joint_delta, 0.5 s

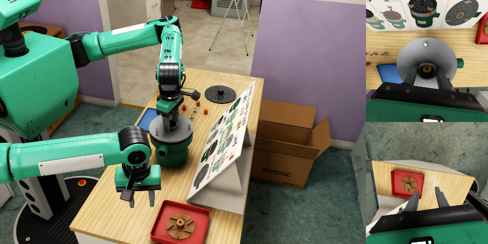R joints 112 33 -109 79 -71 86 -78, 687 -216 179, 1 0 -100, -86 -50 -1, 42. L joints 104 33 -95 97 102 -91 62, 594 125 168, 0 1 -100, -3 -100 -1, 48. Torso joints 605. Base. Camera 1014 -631 873, -34 70 -63, 90 45 1

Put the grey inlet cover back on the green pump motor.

R500500500499500500499500 L499499487502497513501490 B500500500
